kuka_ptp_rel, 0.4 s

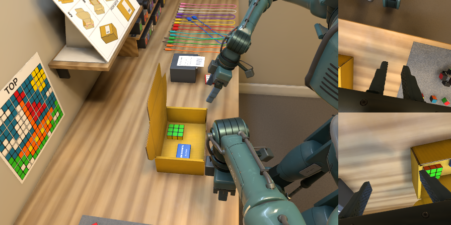R joints 77 61 -101 130 48 -69 74, 402 -210 895, 39 4 -92, -8 100 1, 88. L joints 95 56 -111 129 82 -75 74, 336 203 921, -1 -1 -100, -1 100 -1, 26. Torso joints 424. Base. Camera 359 587 1553, 18 -70 -69, -98 -18 -6

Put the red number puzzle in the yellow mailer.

R: PTP_REL {A1 -1.56, A2 20.04, A3 -1.87, A4 2.25, A5 -2.14, A6 13.29, A7 -14.14}
L: PTP_REL {A1 -0.09, A2 -0.02, A3 -0.06, A4 -0.04, A5 -0.12, A6 0.08, A7 0.01}
